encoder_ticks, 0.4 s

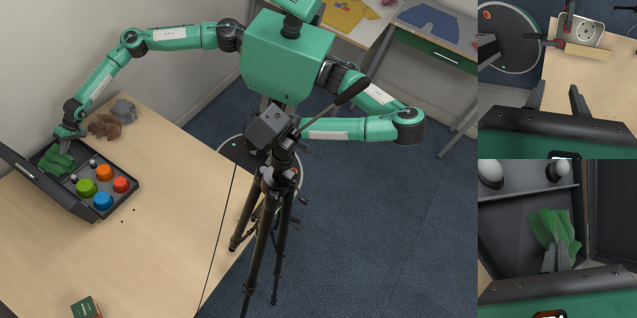R joints 70 64 -95 54 -84 32 -91, 704 -703 74, 56 -10 -82, 81 -13 57, 3. L joints 119 41 -124 133 -83 55 -13, 413 127 246, 2 -17 -98, 99 -12 4, 43. Torso joints 622. Base. Camera 1292 260 1418, -56 -17 -81, -43 90 11
2848,2772,967,2665,1093,2407,1018,3,3405,2509,634,3561,1102,2672,1901,43,622,0,0,2048

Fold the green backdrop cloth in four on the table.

2850,2793,921,2706,1090,2368,1049,4,3407,2510,635,3561,1105,2674,1899,43,620,0,0,2048
